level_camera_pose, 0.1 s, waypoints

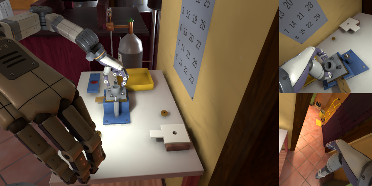R -102 200 177, 0 100 0, 92 0 -38, 96, tips 15 -12 123, 21 106 124, 4 106 125, -13 107 122, -28 104 102. L -96 464 761, 0 100 0, -99 0 -11, 50, tips 15 -14 124, 23 -80 125, 6 -79 126, -10 -40 66, -22 -39 60. Base. Camera 598, 2 56 83, 100 -3 0
R475550294500600500592500462096t500500500i500500500m500500500r500500500l500500500 L476616440500600500401500489050t500500500i500500500m500500500r500500500l500500500 B500500500

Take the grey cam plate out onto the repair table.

R475550295 L476621440500600500401500489051i500499500l501500500
